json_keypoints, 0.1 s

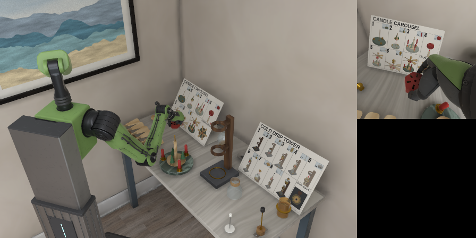R 636 -265 914, 29 26 -92, 69 -72 1, 34, tips 15 11 124, 15 77 125, 7 44 64, -10 42 56. Base. Camera -921 -861 2052, 78 29 -55, 32 -95 -4
{"arm": {"points": [601.7, -296.1, 1024.2, 617.3, -245.0, 913.4, 655.0, -284.1, 914.0], "thumb": [14.7, 11.5, 124.4], "index": [15.1, 77.5, 125.1], "middle": [6.7, 44.2, 63.5], "ring": [-10.1, 42.1, 55.8]}, "base": [0.0, 0.0, 0.000]}

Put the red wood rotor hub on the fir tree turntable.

{"arm": {"points": [560.8, -313.7, 1058.8, 588.2, -270.9, 948.4, 612.3, -301.5, 949.4], "thumb": [15.2, 24.6, 123.3], "index": [16.2, 65.3, 123.3], "middle": [6.7, 44.3, 63.5], "ring": [-10.1, 41.7, 56.5]}}
